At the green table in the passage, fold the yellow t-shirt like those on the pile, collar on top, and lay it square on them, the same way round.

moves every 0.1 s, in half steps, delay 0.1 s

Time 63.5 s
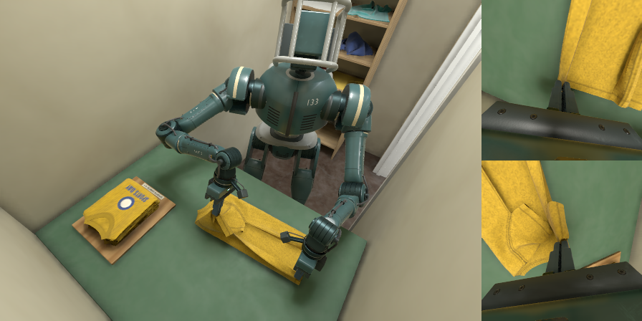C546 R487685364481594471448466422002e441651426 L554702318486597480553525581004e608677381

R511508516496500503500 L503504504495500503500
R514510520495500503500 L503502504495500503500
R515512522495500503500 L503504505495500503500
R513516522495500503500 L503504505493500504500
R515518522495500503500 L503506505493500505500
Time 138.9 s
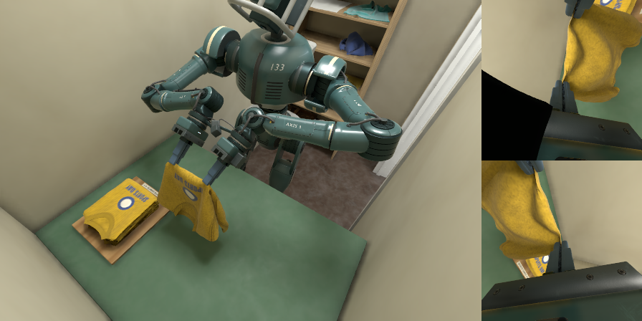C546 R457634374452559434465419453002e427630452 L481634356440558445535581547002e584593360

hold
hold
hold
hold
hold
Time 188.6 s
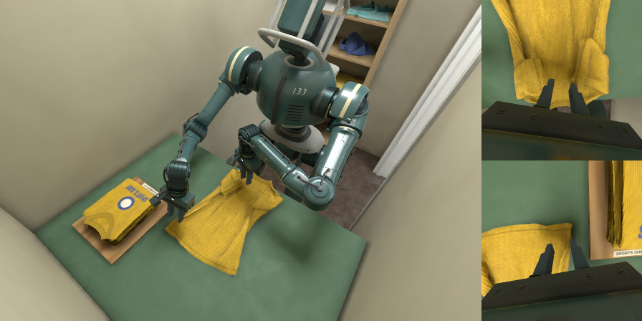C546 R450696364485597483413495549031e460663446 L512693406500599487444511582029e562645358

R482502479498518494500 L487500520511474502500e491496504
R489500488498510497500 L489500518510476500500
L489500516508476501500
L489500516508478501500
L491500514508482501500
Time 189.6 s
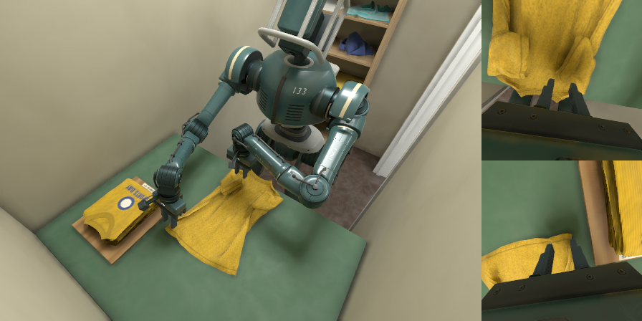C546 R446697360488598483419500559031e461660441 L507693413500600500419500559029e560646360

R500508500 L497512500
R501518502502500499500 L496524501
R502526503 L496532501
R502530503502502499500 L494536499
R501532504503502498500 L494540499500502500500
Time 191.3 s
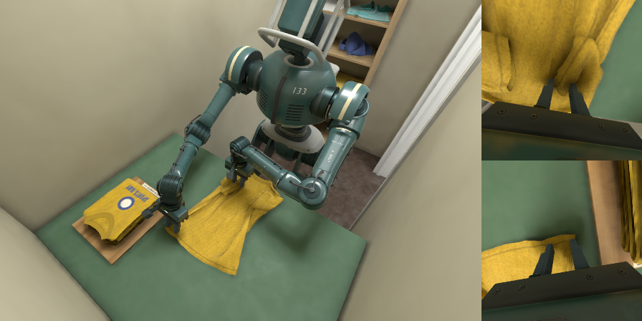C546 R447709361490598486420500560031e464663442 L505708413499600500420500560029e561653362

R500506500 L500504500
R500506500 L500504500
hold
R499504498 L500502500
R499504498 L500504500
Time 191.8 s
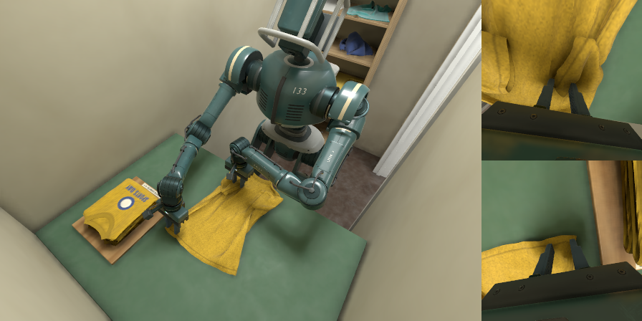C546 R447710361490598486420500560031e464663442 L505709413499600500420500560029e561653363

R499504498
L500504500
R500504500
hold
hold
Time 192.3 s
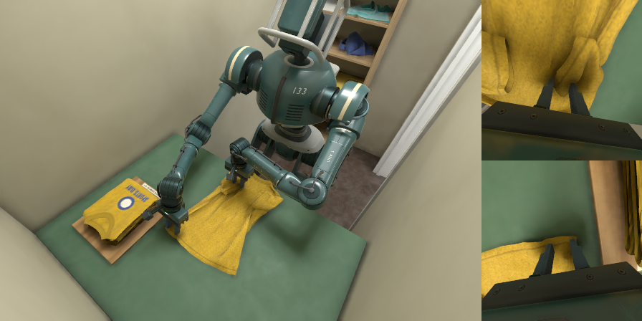C546 R447710361490598486420500560031e464663442 L505710413499600500420500560029e561653363

hold
L500502500
hold
hold
R499504498500500500491 L500502500500500500491
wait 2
R498504501500500500492 L502502499502500499492
hold
R500504503502500499493 L499502498500500500494
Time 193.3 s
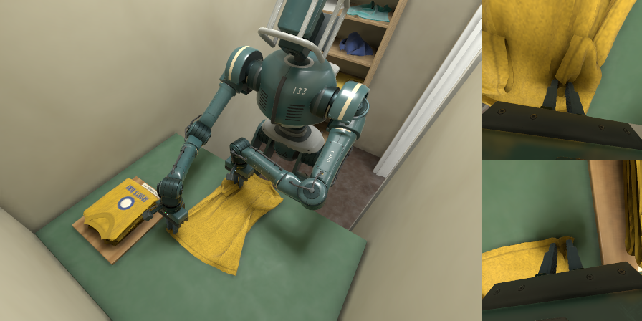C546 R447710360490598486420500560015e464663442 L505710413499600500420499560013e561653363

hold
R500504500501500502497 L500502500499500498497
hold
R498504501500500500497 L500502500500500500500
hold
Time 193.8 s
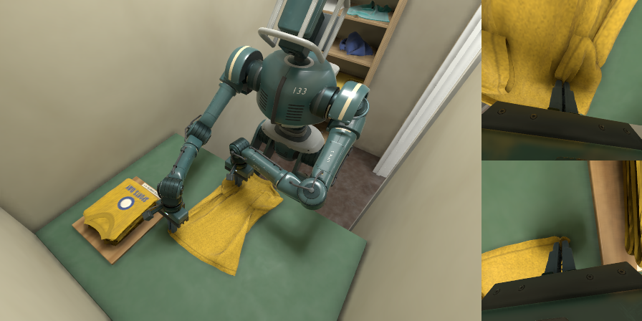C546 R447710360489598486420500560004e464663442 L505710413500600500420500560002e561653363

L500502500500500500497
R498502501
hold
R498504501
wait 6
L500504500
hold
hold
R500498500 L500494500
R500492500 L502486499
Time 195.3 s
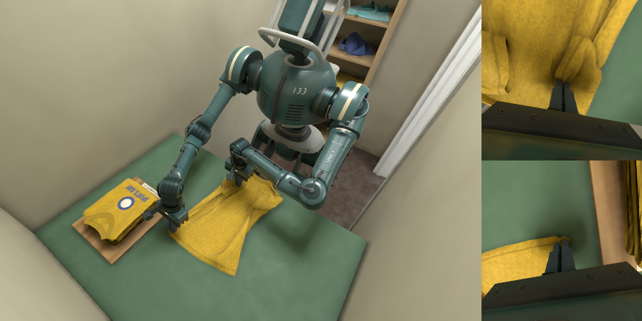C546 R447710361490598486420500559003e464663442 L505710413500600500420500560002e561653363

R502486499 L503482498
R503482498 L505480496
R503482498501500502500 L506480495
R504484495 L507480492
R505486494502500503500 L508482491501500502500
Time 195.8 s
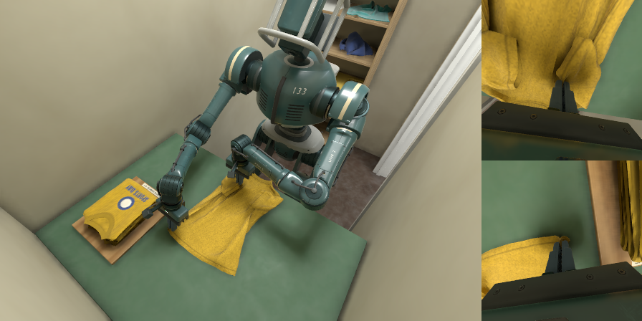C546 R448707360489598486420499559003e464662441 L507704412500600500420500560002e562652361

R506488495504500505500 L510482490502500503500
R509488496503500508500 L515484487502500503500
R508490494503500508500 L518486484502500503500
R508492494503500508500 L519488481505500504500
R508496494505500506500 L520490480505500504500
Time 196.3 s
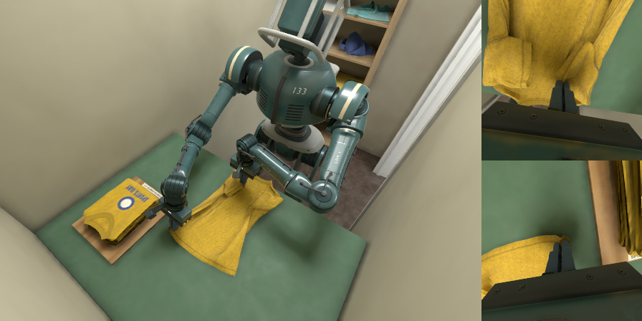C546 R449703359483598489420493559003e465661439 L510700408497600502420496560002e567650358

R510498493503500508500 L520496480504500505500
R510500493503500508500 L519500481504500505500
R508500494503500508500 L519502481504500505500
R508500494503500508500 L519506481504500505500
R510500493503500508500 L519508481505500506500
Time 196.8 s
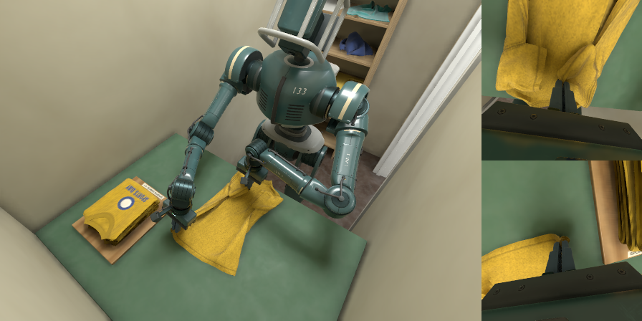C546 R452703357477597492421486559003e467659436 L516699403492600506420490559002e578649353

R508502494505500506500 L517508483504500505500
R506502495504500505500 L517508485504500505500
R506504495502500506500 L515510487
R506508495502500506500 L512512489502500503500
R505508496502498506500 L510512490502500503500
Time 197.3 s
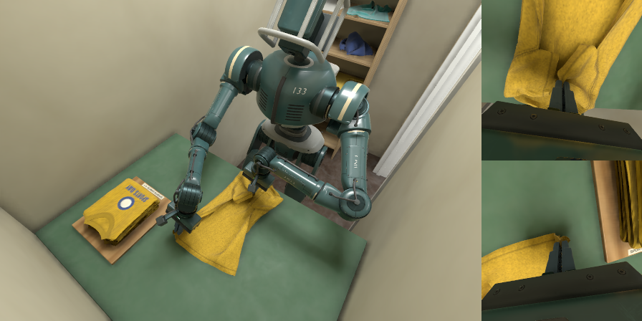C546 R454704355471596495422479558003e470658433 L520702398488599509421485559002e588650351

R505506496502498506500 L510512490502500503500
R505506496 L510512493
R503504498501500502500 L505508496501500502500
R500502500
hold
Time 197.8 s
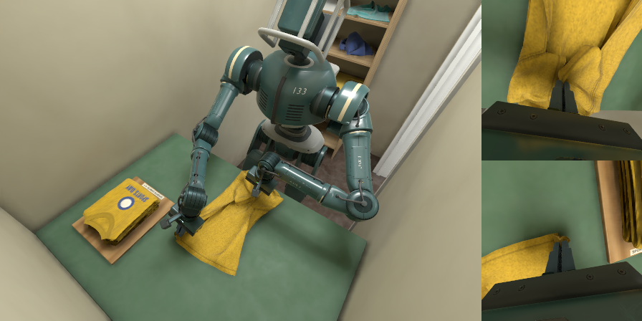C546 R455705355468595496422476557003e472658432 L522705397486598510421482559002e594651351

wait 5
R502504499 L502504499
R502508499 L502506499
R502510496 L502510499
R502510496 L499510498
R504508495 L499510498
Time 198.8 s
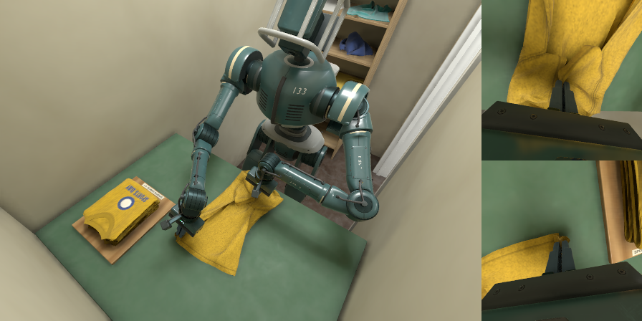C546 R455707354468595496422476557003e473658431 L522706396486598510421483559002e594651351

R505508496 L500508500e499496498
L501504502500498500500
hold
hold
hold
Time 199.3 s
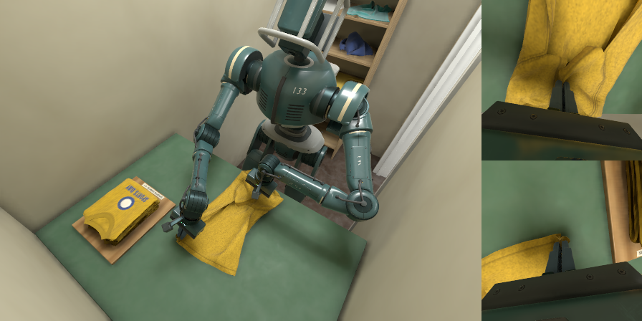C546 R456708354468595496422476557003e474658431 L522707396486598510420483558002e594651351

hold
hold
R498502501
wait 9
R500502500500500500514 L500500500500500500515
hold
hold
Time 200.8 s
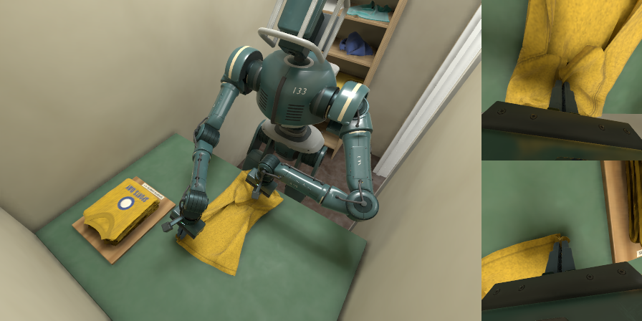C546 R456708354468595496422476557006e474658431 L522707396486598510420483558007e594651351

hold
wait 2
L502500499
R505500496498500497500 L505500496499500498500
R510500493496500495500 L510500493498502497500
R514502489494500495500 L510500490496502495500
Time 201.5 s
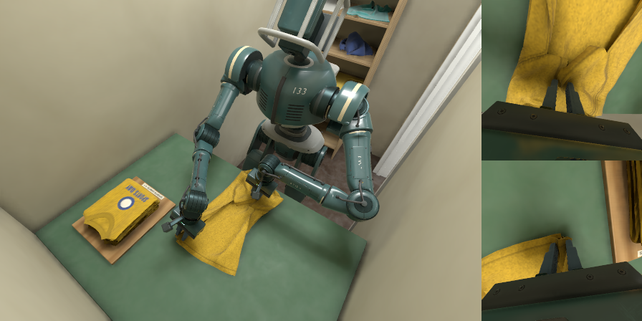C546 R456708354469595496422477558017e474658431 L523707396486599510420483558017e594651351

R518502487492500493500 L512498489496500495500
R519502486494500492500 L512494489496500495500
R521500485494500492500 L510490490496500495500
R521500482493500490500 L507484490495500494500
R525500479493500490500 L507480490495500494500
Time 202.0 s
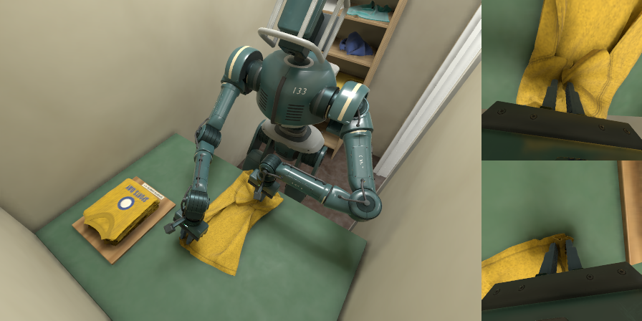C546 R461709350475596490421485559017e475658430 L526706393491599507420488559017e595649350

R527500480493500490500 L508480491496500495500
R529500479492500489500 L508480491496500495500
R530492483492500489500 L506478491
R528480487494500492500 L503478490498500497500
R522472496496500495500 L501480492
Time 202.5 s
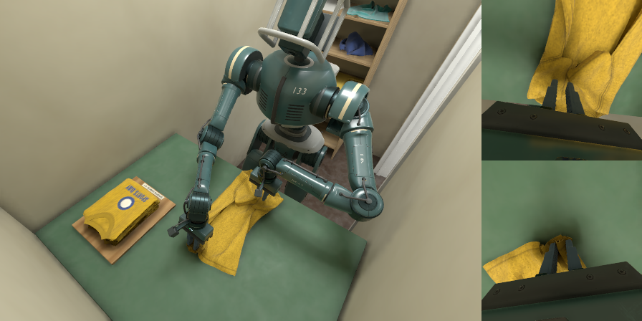C546 R468708345484597483420497560017e478658429 L528700391495600503420494559017e594646349

R514468502 L501480492498500497500
R508470507 L500478490
R506468508 L498478491499500498500
R504468509502500499500 L498480491498500497500
R503468510 L498480491
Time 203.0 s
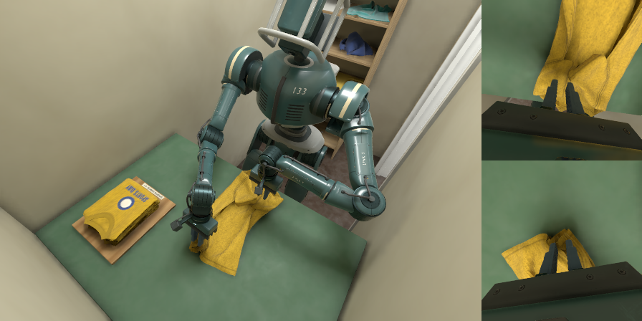C546 R472700345486597482420500560017e477658429 L528694388497600502420497559017e593642348

R500470510 L497482492499500498500
R497472510 L497484492499500498500
R496474511502500499500 L495484494499500498500
R496476511 L496486495499500498500
R498484507 L498490497
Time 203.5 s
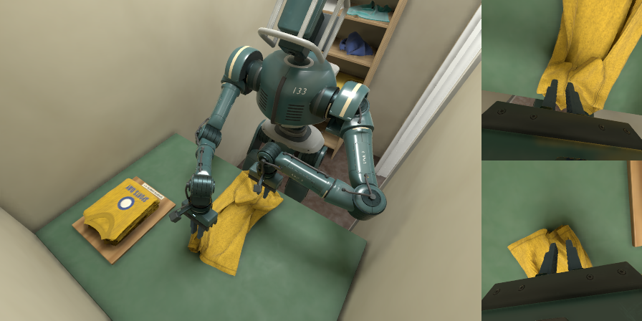C546 R472692348487598483420500560017e475658430 L527689386499600500419499559017e592640347

hold
R500500500
hold
R500500500500500500518 L500502500500500500516
R497500502 L493502488
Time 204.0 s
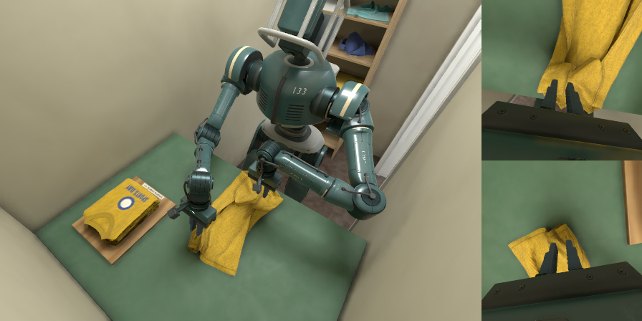C546 R472690349488598483420500560019e475657430 L527688386500600500420500559017e591639347

R494500505 L487500472498500501500
R490502507 L483500460497500502500
R489502508 L481500454495500504500
R487502510 L479500451495500504500
R489504508e486500508 L476500448495500504500e502486496
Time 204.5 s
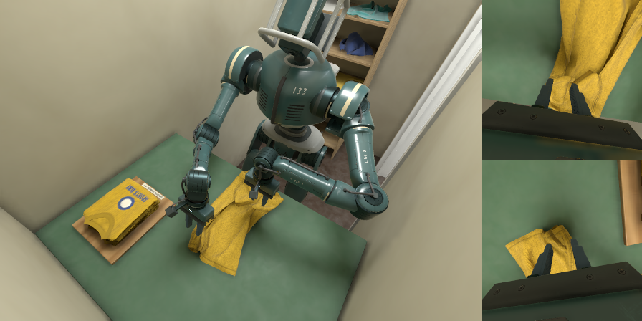C546 R469690351488598483420500560035e473658431 L523688376498600498420500559033e592638347

R490504507 L476500443495500504500
R489504506 L473502440495500504500
R492506506 L474502437494500505500
R494506505 L472502439494500505500
R495508504 L474504437494500505500
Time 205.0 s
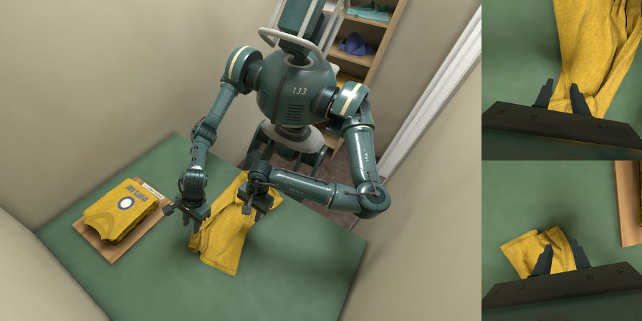C546 R467691352488598483420500560035e471659433 L516689360495600493420500560033e592636346

R495510504 L472506439494500505500
R495512504 L473510440494500505500
R497512502 L474514442495500504500
R498514501 L476516443495500504500
R498516501 L477518445494500505500e486498501
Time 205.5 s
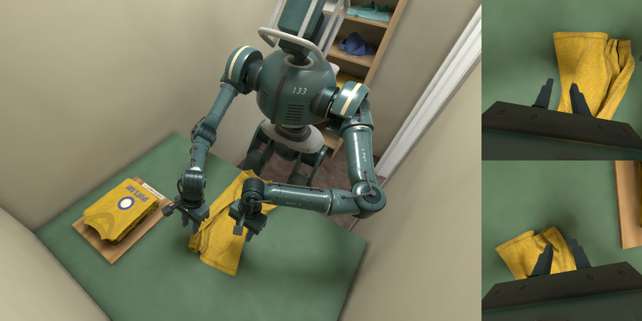C546 R466694353488598483420500560035e470660435 L509692344492599488420500560033e589636346

R498516501 L479518451
R498514501 L481516454495500504500
R498512501 L482516459495500504500
R500512500 L485516463497500502500
R500508500 L491510477
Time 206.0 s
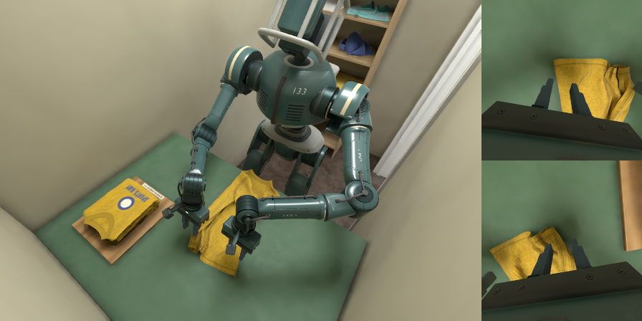C546 R465698353488598483420500560035e471662436 L504696331489598484420501560033e585636347

L497504492498500501500
R500500500
hold
hold
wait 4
R503502500 L499508498500500500495
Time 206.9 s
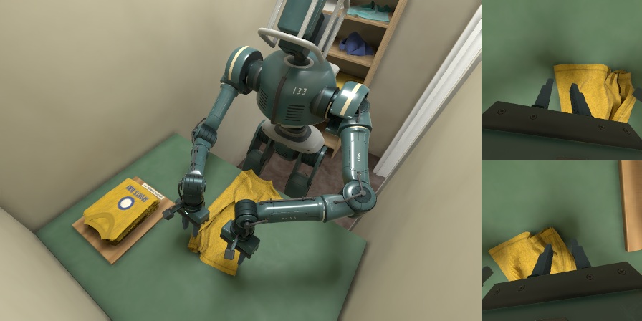C546 R465699353488598483420500560035e471662436 L503697329488598483420501560033e584637347

R506508501 L498518497
R506514501 L498528497501500502500
R507514502 L499532496
R507514502503498500500 L499534496
R507514502 L499532496
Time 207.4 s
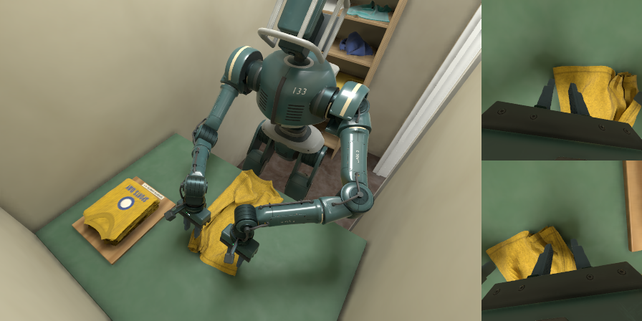C546 R467701354488598483420500560035e471663436 L503703328488598484420500560028e583640348

R505514504500500500500 L499528496
R504510502 L500522497
R503506500 L499510498
hold
hold
